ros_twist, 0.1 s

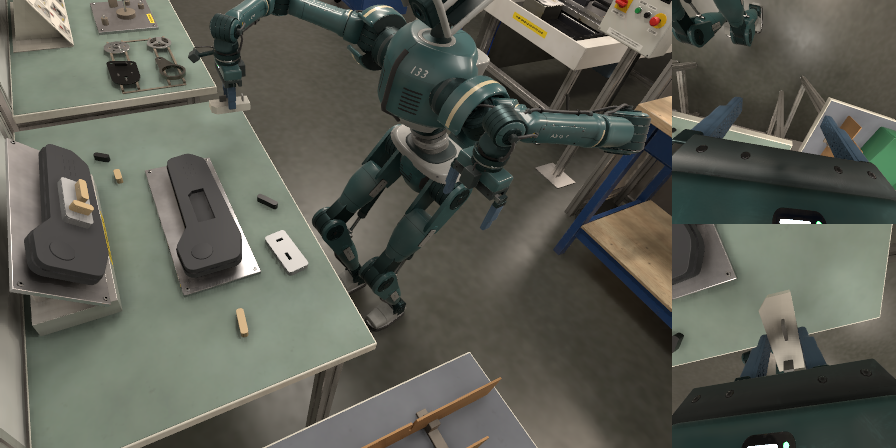R 503 -268 138, 1 0 -100, -13 -99 0, 39. L 237 414 222, 0 0 -100, 0 100 0, 110. Base. Camera 904 812 881, -42 -53 -73, -85 52 11

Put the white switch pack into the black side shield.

right_twist: {linear: {x: 0.000, y: 0.000, z: 0.000}, angular: {x: 0.00, y: 0.00, z: 0.00}}
right_gripper: {position: 0.029}
left_twist: {linear: {x: 0.000, y: 0.000, z: 0.000}, angular: {x: 0.00, y: 0.00, z: 0.00}}
left_gripper: {position: 0.110}
cmd_vel: {linear: {x: 0.197, y: 0.120}, angular: {z: 0.11}}
